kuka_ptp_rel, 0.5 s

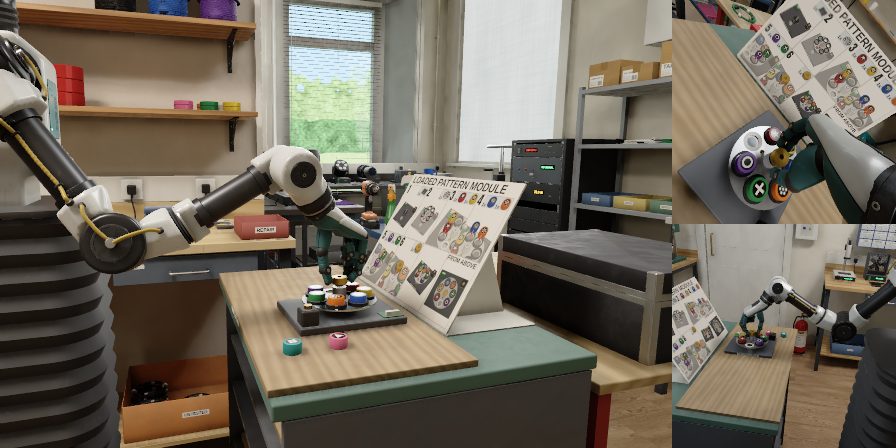R joints 29 12 92 22 -85 -16, 567 -274 91, -1 -1 -100, 95 31 -1, 32, tips 15 24 125, 24 70 126, 6 70 126, -10 41 64, -22 40 56. Torso joints 429. Base. Camera 260 -1112 317, 33 93 -14, 94 -34 1

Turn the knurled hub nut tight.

PTP_REL {A1 17.06, A2 2.91, A3 -27.05, A4 21.69, A5 -17.48, A6 -51.75}
GRIP(7.9)
SET_thumb({thumb_x 0.1, thumb_y 4.4, thumb_z -0.8})
SET_index({index_x 0.8, index_y -5.7, index_z -0.8})
SET_middle({middle_x 0.0, middle_y -7.2, middle_z 0.1})
SET_little({little_x 0.7, little_y -0.7, little_z 1.6})
